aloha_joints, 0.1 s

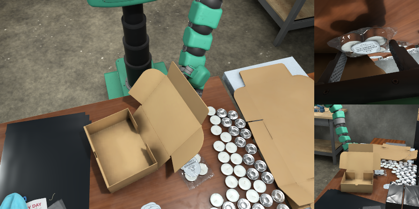R joints -5 20 -30 29 66 -8 28, 598 39 45, 63 -36 -69, 51 86 1, 79. Torso joints 389. Camera 970 -144 736, -52 14 -84, 26 97 0
[-0.093, 0.349, -0.522, 0.510, 1.157, -0.133, 0.483, 0.71, 0.389]

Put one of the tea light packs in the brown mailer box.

[-0.244, 0.312, -0.445, 0.557, 0.818, -0.148, 0.697, 0.65, 0.390]
